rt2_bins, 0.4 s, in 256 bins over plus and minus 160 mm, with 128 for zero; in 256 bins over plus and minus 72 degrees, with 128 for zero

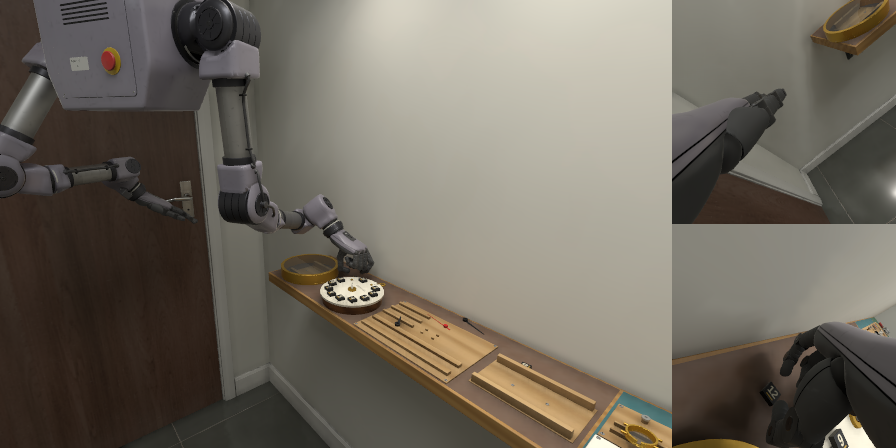R 349 -387 15, -11 -5 -99, 4 -100 5, 16, tips 15 25 109, 23 67 110, 5 44 74, -11 40 66, -27 38 59. L 241 239 108, 1 0 -100, -82 57 -1, 29, tips 56 -104 75, 30 -143 96, 5 -153 102, -20 -145 97, -44 -123 85. Base. Camera -623 -716 466, 89 36 -28, 37 -93 0

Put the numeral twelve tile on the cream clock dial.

0 127 128 128 126 129 117 212 128 128 128 128 128 128 128 128 128 128 128 128 128 128 128 128 128 128 128 128 128 178 128 128 128 128 128 128 128 128 128 128 128 128 128 128 128 128 128 128
